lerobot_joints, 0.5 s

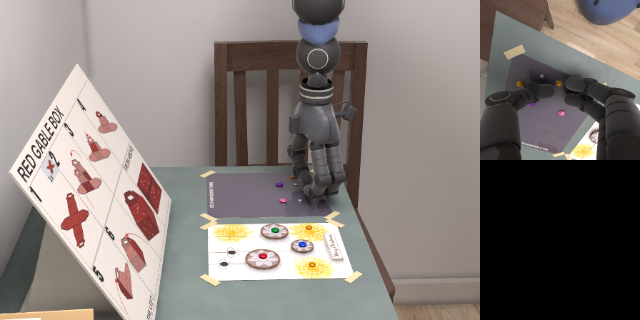R joints -11 112 -19 132 -53 -3 60, 422 -564 812, 0 1 -100, 35 94 1, 16, tips 0 -20 159, 15 19 161, -15 18 160. Torso joints 638. Base. Camera 1353 211 1426, -63 -66 -42, -73 69 1
{"j1.pos": -11.4, "j2.pos": 111.7, "j3.pos": -18.6, "j4.pos": 131.7, "j5.pos": -53.2, "j6.pos": -2.5, "j7.pos": 59.6, "grip.pos": 11, "thumb_x.pos": 0.0, "thumb_y.pos": -20.0, "thumb_z.pos": 158.9, "index_x.pos": 15.2, "index_y.pos": 18.7, "index_z.pos": 160.7, "middle_x.pos": -15.2, "middle_y.pos": 18.5, "middle_z.pos": 159.9, "t1.pos": 638.4, "forward.pos": 0.0, "left.pos": 0.0, "turn_left.pos": 0.0}

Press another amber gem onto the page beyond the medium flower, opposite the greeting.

{"j1.pos": -11.4, "j2.pos": 111.6, "j3.pos": -18.7, "j4.pos": 131.7, "j5.pos": -53.3, "j6.pos": -2.9, "j7.pos": 59.7, "grip.pos": 11, "thumb_x.pos": 0.0, "thumb_y.pos": -20.3, "thumb_z.pos": 159.3, "index_x.pos": 15.2, "index_y.pos": 18.8, "index_z.pos": 160.6, "middle_x.pos": -15.2, "middle_y.pos": 17.9, "middle_z.pos": 160.1, "t1.pos": 639.7, "forward.pos": -0.1, "left.pos": -0.1, "turn_left.pos": 0.0}
